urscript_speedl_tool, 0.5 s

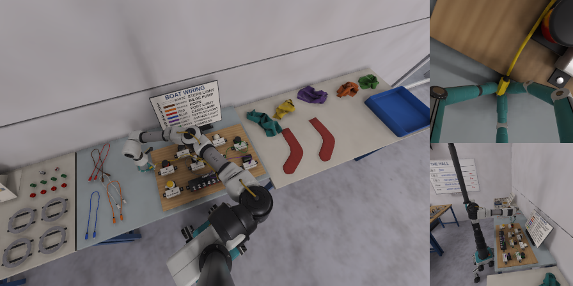R -433 1104 388, 0 100 0, 32 0 -95, 9, tips 0 -12 200, 9 7 200, -7 5 199. Base. Camera 1105, 0 89 46, 100 0 0

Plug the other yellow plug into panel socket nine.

speedl(in_tool([0.038, -0.044, -0.043, 0.00, 0.00, 0.00]), a=5)
rq_move(255)
set_thumb([0.000, 0.000, 0.000])
set_index([-0.001, -0.003, -0.002])
set_middle([0.001, -0.003, -0.001])
set_base([0.000, 0.000, 0.000])
